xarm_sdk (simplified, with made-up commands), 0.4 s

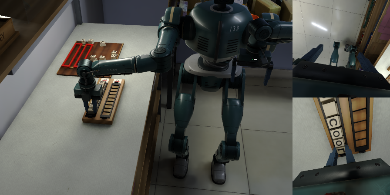R 443 -511 869, 1 0 -100, -6 100 0, 24. L 398 121 1069, 0 0 -100, 0 -100 0, 110. Base. Camera 1467 -58 1790, -77 -16 -62, -19 98 -1
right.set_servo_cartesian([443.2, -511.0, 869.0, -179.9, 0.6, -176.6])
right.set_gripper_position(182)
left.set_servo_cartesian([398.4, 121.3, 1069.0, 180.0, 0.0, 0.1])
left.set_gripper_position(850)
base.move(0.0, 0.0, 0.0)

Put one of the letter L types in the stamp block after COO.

right.set_servo_cartesian([443.1, -510.9, 867.9, -179.9, 0.6, -176.6])
right.set_gripper_position(267)
left.set_servo_cartesian([398.4, 121.4, 1069.0, 180.0, 0.0, 0.1])
base.move(0.2, 0.0, 0.0)
